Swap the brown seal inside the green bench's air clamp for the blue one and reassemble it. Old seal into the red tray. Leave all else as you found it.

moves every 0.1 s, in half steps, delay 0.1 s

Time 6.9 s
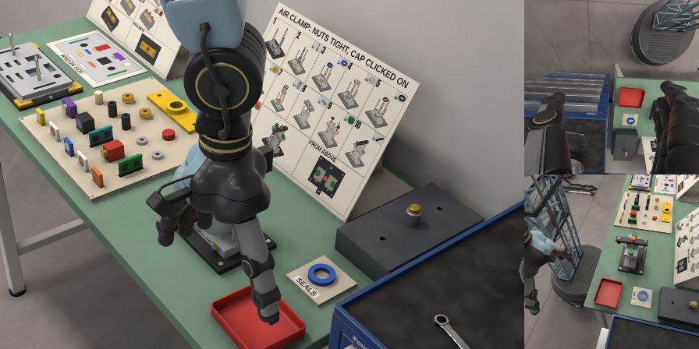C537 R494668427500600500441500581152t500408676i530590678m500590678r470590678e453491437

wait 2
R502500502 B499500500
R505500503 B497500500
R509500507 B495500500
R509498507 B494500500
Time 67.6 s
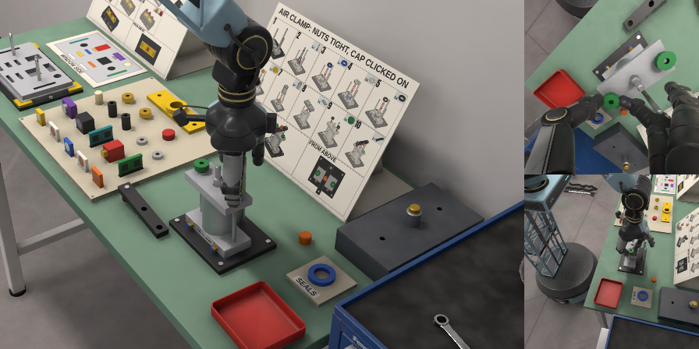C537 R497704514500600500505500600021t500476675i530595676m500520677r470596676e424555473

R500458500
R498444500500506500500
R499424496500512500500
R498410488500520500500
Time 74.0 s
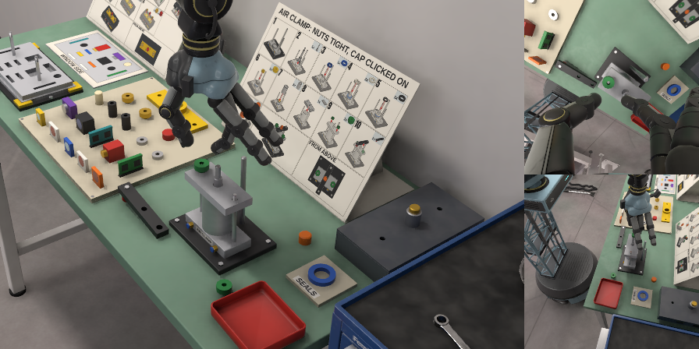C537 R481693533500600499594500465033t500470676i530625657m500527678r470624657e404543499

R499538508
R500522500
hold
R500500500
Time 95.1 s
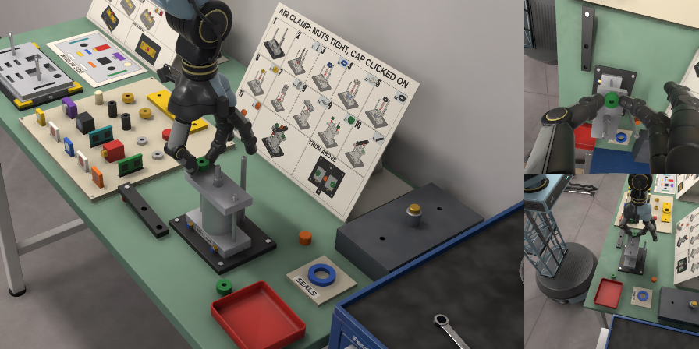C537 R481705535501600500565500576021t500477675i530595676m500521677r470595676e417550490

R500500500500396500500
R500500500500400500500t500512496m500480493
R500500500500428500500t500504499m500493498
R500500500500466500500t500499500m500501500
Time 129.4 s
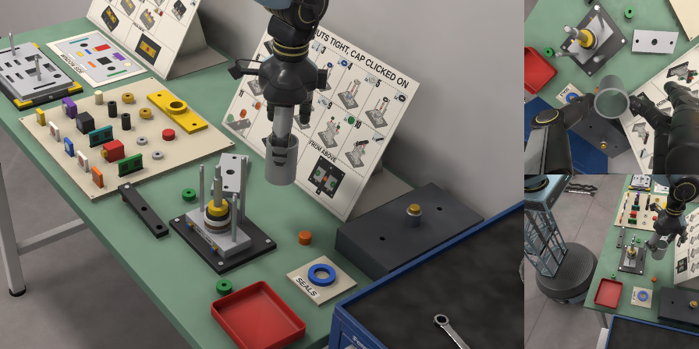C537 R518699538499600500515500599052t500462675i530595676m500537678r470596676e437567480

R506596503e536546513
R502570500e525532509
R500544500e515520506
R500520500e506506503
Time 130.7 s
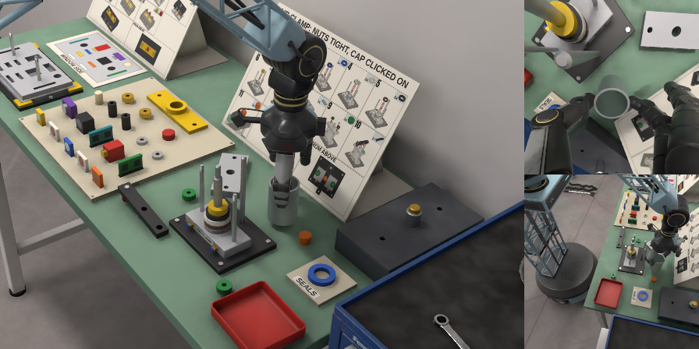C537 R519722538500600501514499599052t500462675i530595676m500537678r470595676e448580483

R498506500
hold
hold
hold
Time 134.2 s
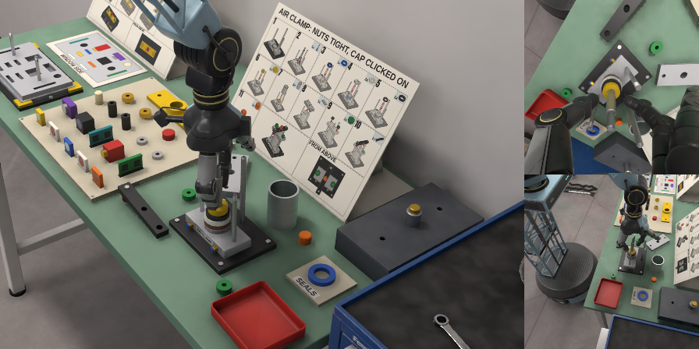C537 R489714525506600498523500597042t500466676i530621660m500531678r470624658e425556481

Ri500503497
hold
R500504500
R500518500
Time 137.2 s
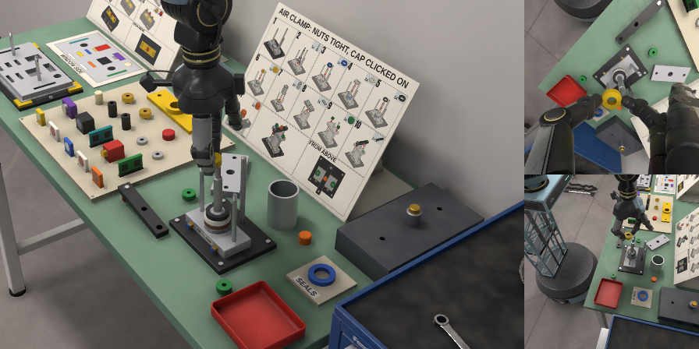C537 R485691516508600499508500600030t500473676i530605672m500526678r470602674e407544472

R469586423500424500500e532530425
R474606439500422500500e557548428
R479616452500422500500e570560438
R486614472500430500500e577566455
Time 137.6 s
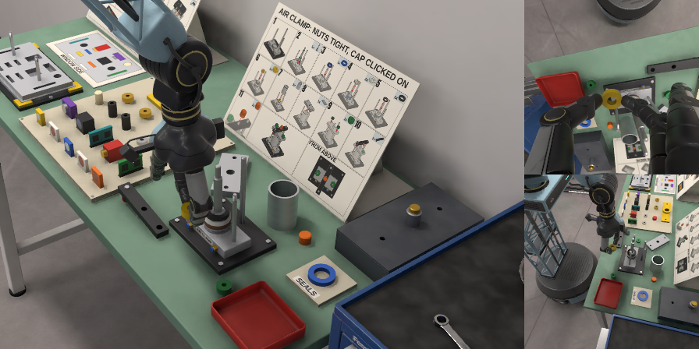C537 R478707500506600503456500590030t500473676i530605672m500526678r470602674e412550457

R492604483500442500500e573566472
R495580493500464498500e557550490
R497554496500484498500e537532505
R498526500
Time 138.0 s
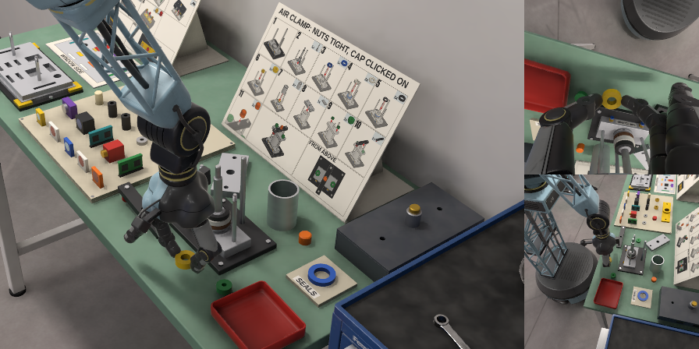C537 R476729496504600506423499564030t500473676i530605672m500526678r470602674e427563449

hold
hold
R500498500500500500500
hold
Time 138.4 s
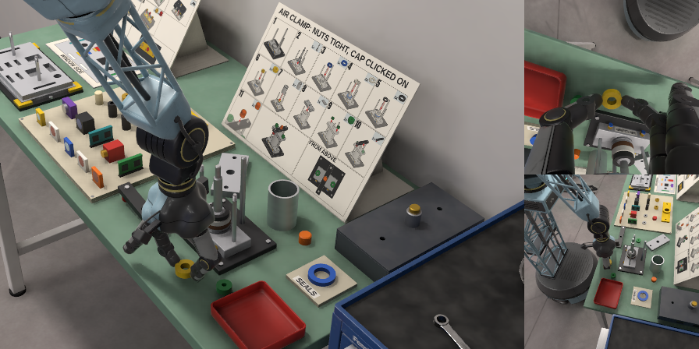C537 R476733496504600506422500562030t500473676i530605672m500526678r470602674e430565450

hold
R502516500
R502532500
R500534500
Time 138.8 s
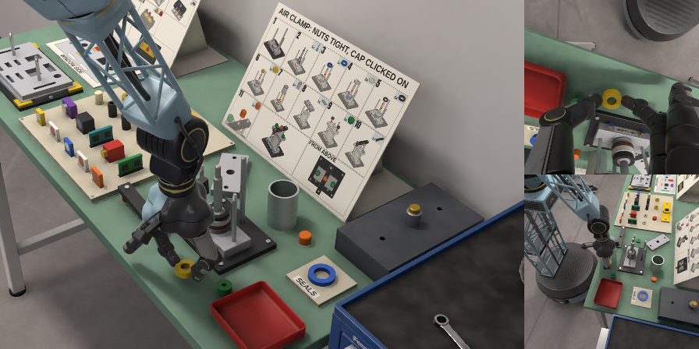C537 R476733496504600506422500562030t500473676i530605672m500526678r470602674e430565450

R498520498
R498510498
hold
hold
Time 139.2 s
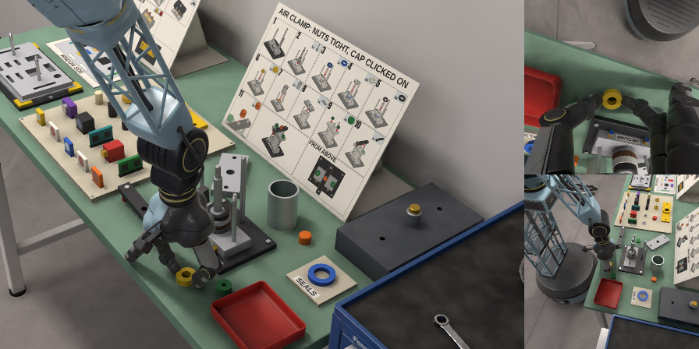C537 R476738496505600506422500562030t500473675i530605672m500526678r470602674e433567453

R498504500
R498500500t500505499i500502499m500491498r500505497
Rt500502499i500501500m500497499r500502499
Rt500500499m500501500r500501500
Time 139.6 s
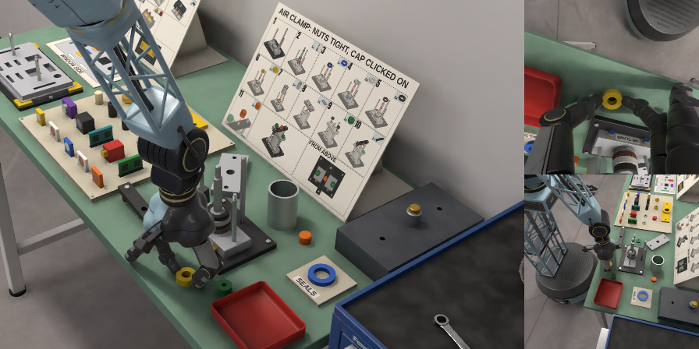C537 R476737496504600505422500562030t500473675i530606672m500527678r470602674e433567453

Rt500499500r500499500
Rm500501500
Rt500499500m500501500
Rt500496500i500504497m500503500r500505497
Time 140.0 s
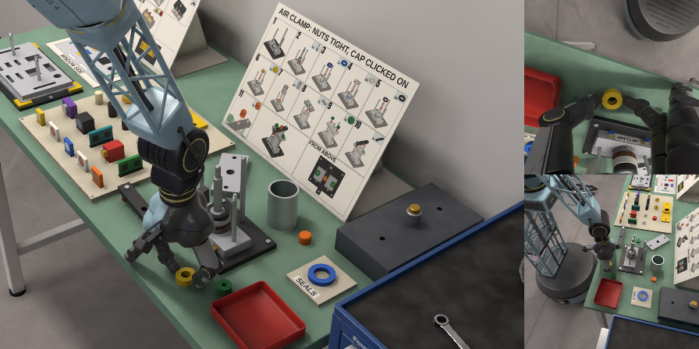C537 R476737496504600506422500562033t500472675i530605672m500528678r470601674e433567452

Rt500494500m500504500
Rt500494500m500504500r500504498
Rt500495500m500504500
R500496500
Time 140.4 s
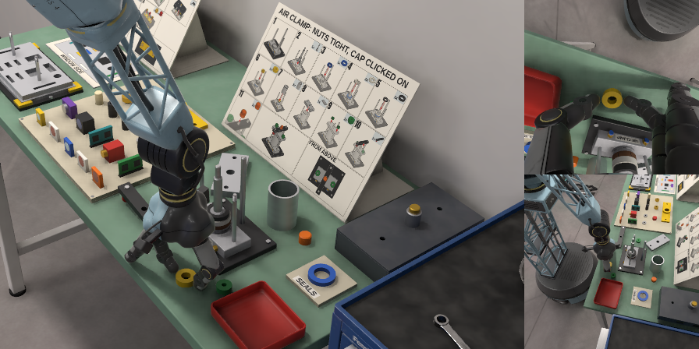C537 R476737496504600506422500562042t500467675i530604673m500532678r470607671e433567452

R500476500i500505497
R500452500500502500500t500498501i500514490r500511492
R501420504502516498500r500510493
R503398510503532495500t500498500i500509493m500501500r500509493
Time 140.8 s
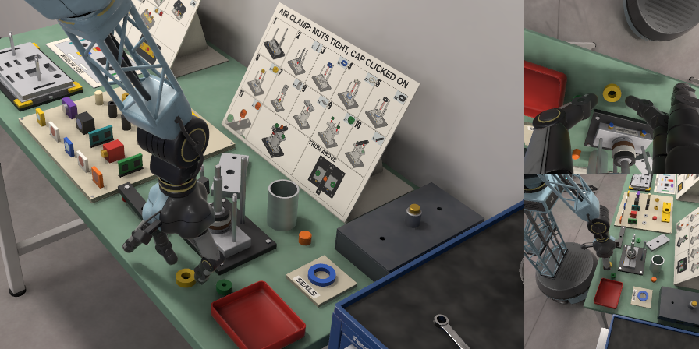C537 R476731496504600506423500564046t500464676i530611668m500534678r470611668e430565451

R509386521503550495500t500498500i500512490m500502500r500508494
R513386533505564495500r500505496
R519390548505572493500r500507494
R522398558505572491500
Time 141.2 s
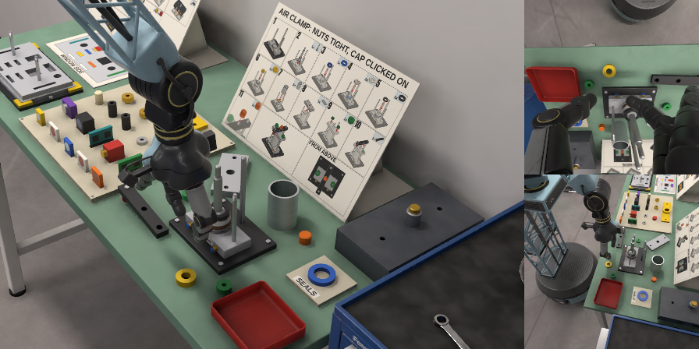C537 R478708501511599506452500588050t500462676i530621660m500535678r470619663e413550455

R527416565503566492500r500505496
R530434569503558492500e467476569
R527460567501552492500r500505496e491492556
R525492561499546494500e520508544
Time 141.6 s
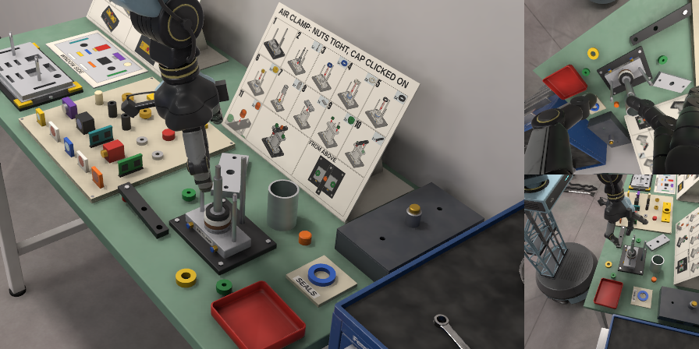C537 R484691514519598501497500600050t500462676i530624658m500536678r470623659e401541471

R521522554499542494500e542520539
R517558538499536494500r500501499e557530545
R511582525499530494500r500502498
R504596514499518496500
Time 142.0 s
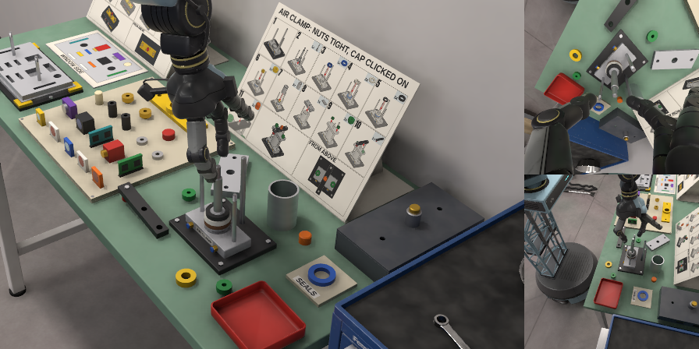C537 R488698524522597494526500596050t500462676i530624658m500536678r470623659e408544480

R501594504
R498576498
R498552498
R498528500r500503497
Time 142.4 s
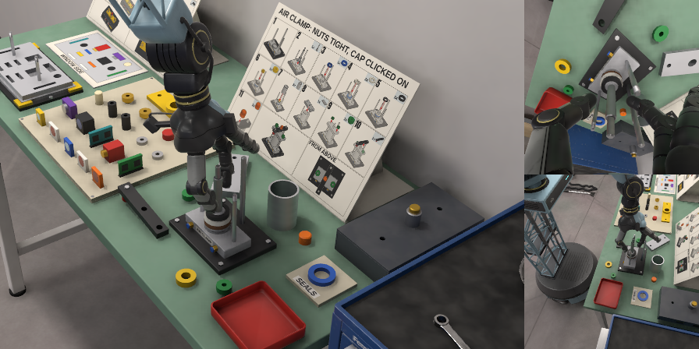C537 R489715525523597492532500595050t500462676i530624658m500536678r470623659e420552490

hold
hold
hold
R500520500
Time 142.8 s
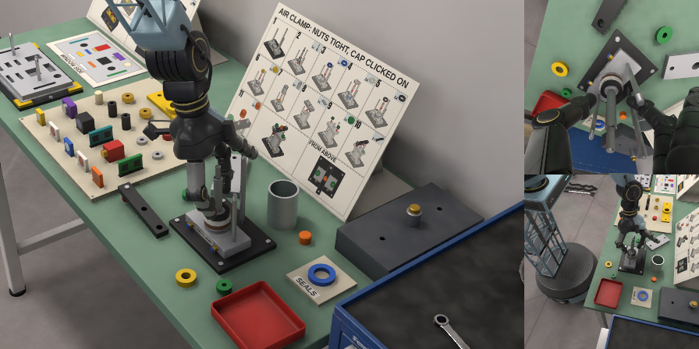C537 R488717525523597493531500595050t500462676i530624658m500536678r470622659e422554492

R498536498
R498538498
R498522500t500501500m500499500r500502498
R500508498t500505500m500495500
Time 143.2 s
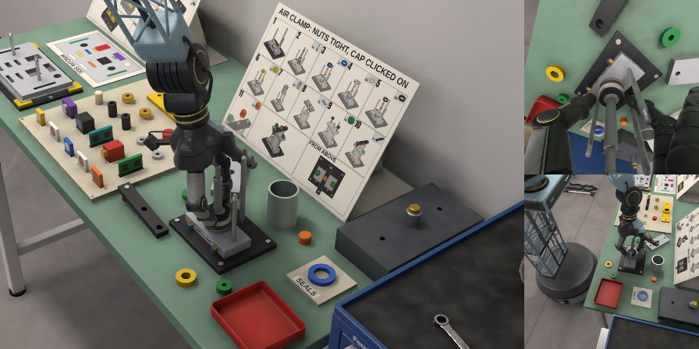C537 R488724525523597493531500595050t500462676i530624658m500536678r470622659e424556495

R500504500
Rt500505500m500495500
Rt500505500m500495500
Rt500501500m500498500
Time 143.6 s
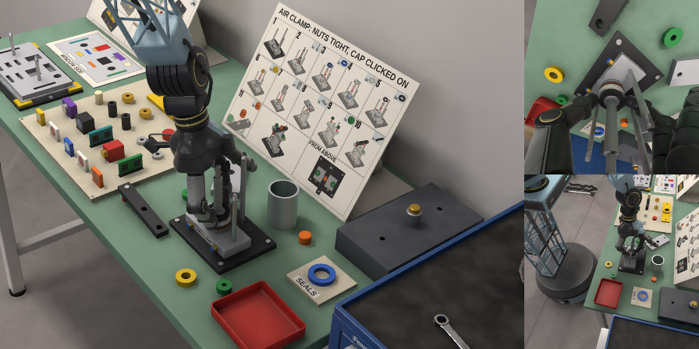C537 R488724525523597493531500595042t500466676i530624658m500532678r470621660e425557496

Rt500504499i500498501m500493498r500501499
R500500500i500496504r500498502
R500498500t500506499i500495504m500492498r500497503
R500486500i500497502r500497503
R500470500i500497502r500497502
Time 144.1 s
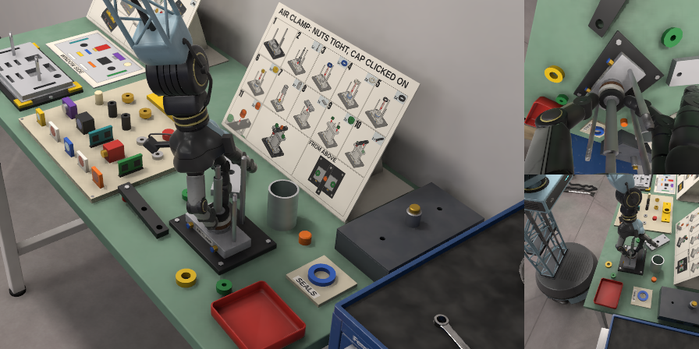C537 R488724525523597493531500595040t500467676i530619662m500530678r470619662e425557496

R500444498t500506498i500493505m500491498r500497502e473474461
R500422498t500507498i500492506m500490498r500495504
R500410498i500492505m500489497r500492505
R500408500t500507498i500492505m500488497r500492505
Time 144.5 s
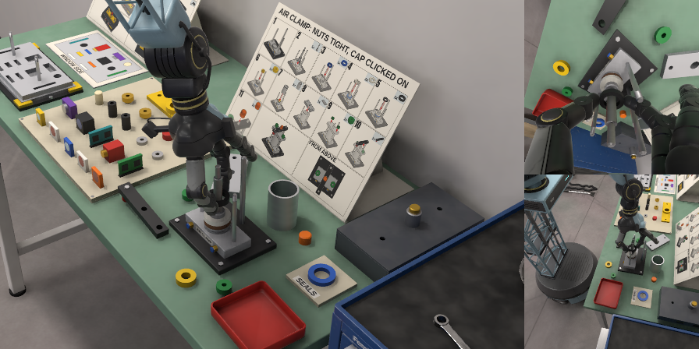C537 R488714525524597493531500595039t500468676i530612667m500530678r470615665e419552490

R500412502i500493504
R500420498i500492505r500492504
R493442481500492502500i500493504r500492505
R485468462500482502500r500492504
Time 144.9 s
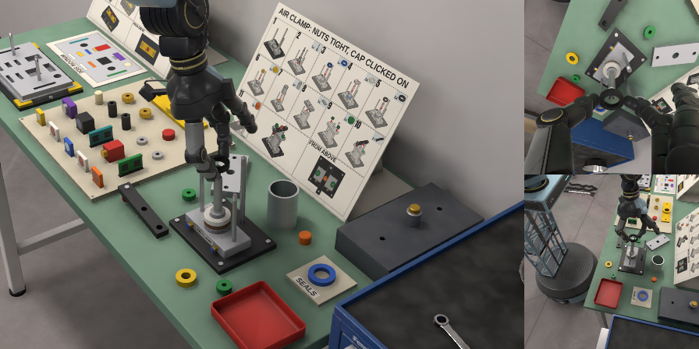C537 R488696525524597493531500595038t500468676i530603672m500530678r470606671e407544483

R479496446500468500500r500494503
R476516441500454500500
R476528441500448500500i500498501r500497501
R475540439500444500500
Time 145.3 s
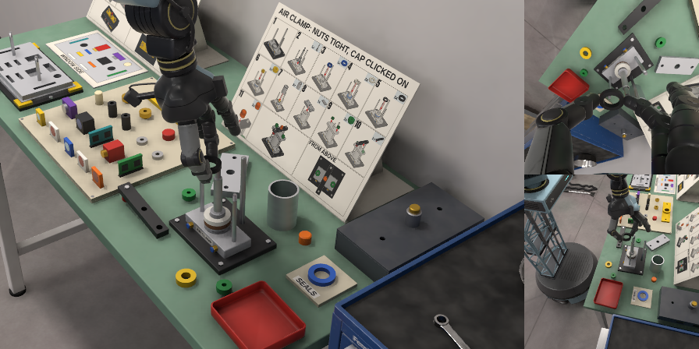C537 R484693515524597498510500600038t500468676i530599675m500530678r470597675e401541475

R476552443500440500500e520520423
R476560445500438500500e532530411
R481572448500434500500
R484582456500430500500
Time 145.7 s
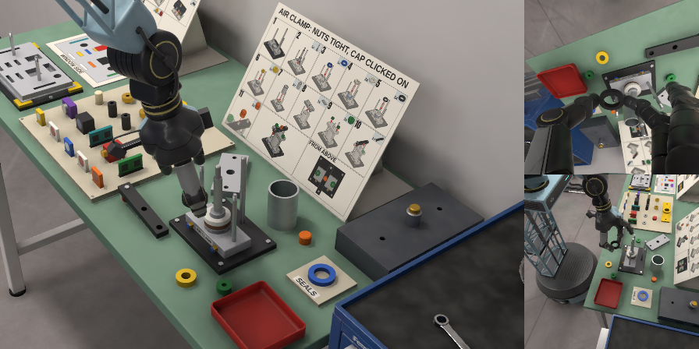C537 R479703504523597508467500594038t500468676i530597676m500530678r470595676e404544460

R487588467500432500500
R493586477500440500500
R496570486500460500500
R497550494500482500500
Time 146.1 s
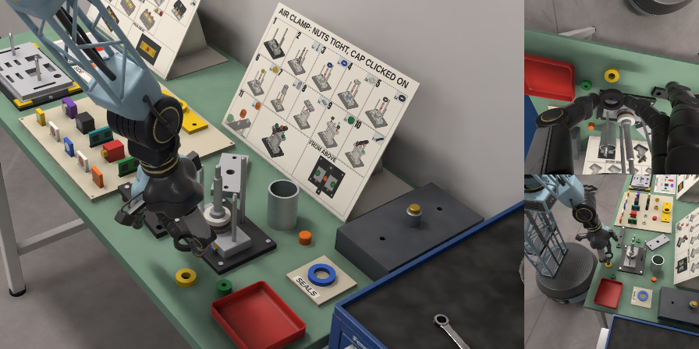C537 R476721496517597517427500568038t500468676i530597676m500530678r470595676e417557441

R498526500500494500500
hold
Ri500499500m500489497r500499500
R500498500500502500500t500504499m500493498
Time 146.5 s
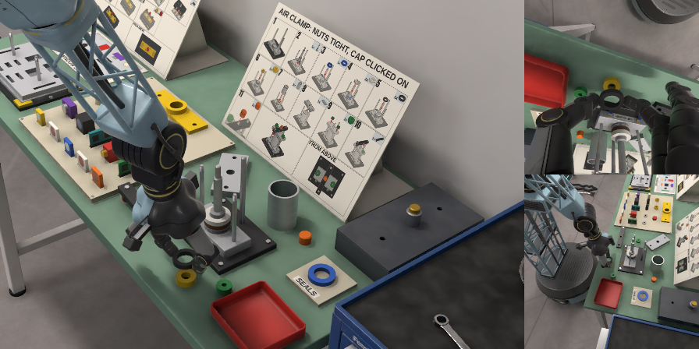C537 R475728496515597519421500561038t500468676i530597676m500530678r470595676e422563439

Rt500503499i500502498m500495499r500505498
Ri500506497r500509496
R500508498i500507496m500493499r500509496
R500520498t500505499i500505498m500492498r500504498
